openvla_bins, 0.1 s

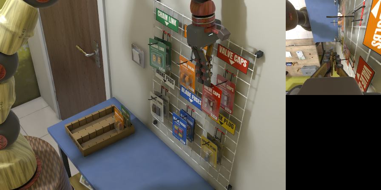R 190 -50 1126, 12 85 52, 80 -39 45, 0. Base. Camera 1249, -1 -77 -64

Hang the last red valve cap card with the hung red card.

129 128 129 128 128 128 0 128 128 128
